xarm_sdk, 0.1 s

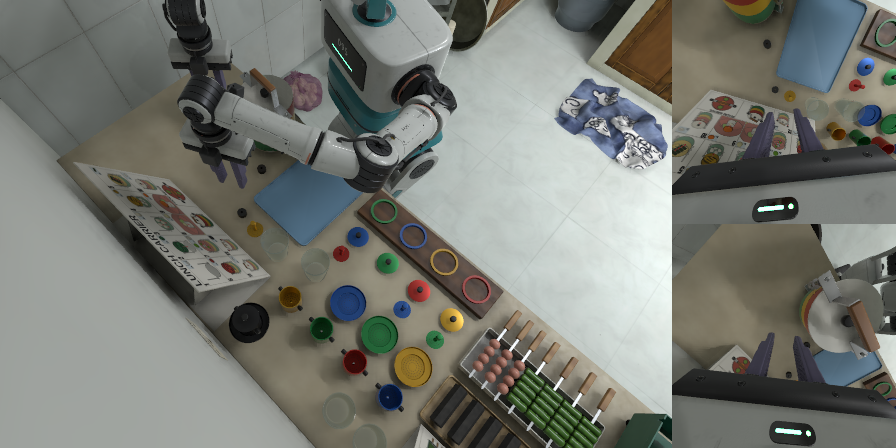R 466 -88 212, 1 -1 -100, -88 47 -1, 36. L 521 173 247, 0 0 -100, -70 71 0, 36. Base. Camera 568 676 1045, -23 -34 -91, -88 48 4
right.set_servo_cartesian([465.6, -88.3, 212.4, -179.5, -0.1, -118.0])
right.set_gripper_position(237)
left.set_servo_cartesian([520.8, 173.0, 247.2, 180.0, -0.4, -135.6])
left.set_gripper_position(242)
base.move(0.0, 0.0, 0.0)

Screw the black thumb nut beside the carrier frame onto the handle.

right.set_servo_cartesian([446.8, -41.7, 193.8, -180.0, 0.1, -115.5])
left.set_servo_cartesian([536.8, 195.5, 210.4, 180.1, 0.1, -144.2])
